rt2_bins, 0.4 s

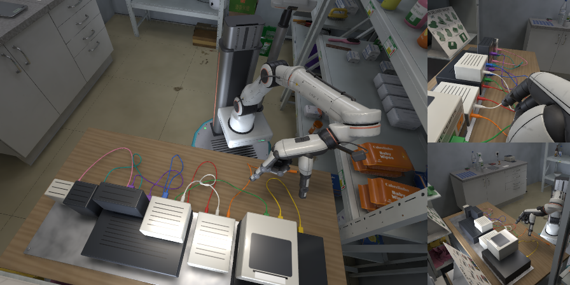R 647 -137 187, 41 -28 -87, -54 -84 2, 99, tips 21 -16 175, 21 147 177, 9 62 106, -14 57 94, -30 55 85. Base. Camera 854 -434 810, -54 18 -82, 24 97 5

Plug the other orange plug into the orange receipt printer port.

0 121 144 124 127 130 160 121 128 145 129 128 115 129 128 128 128 128 128 128 128 128 128 128 128 128
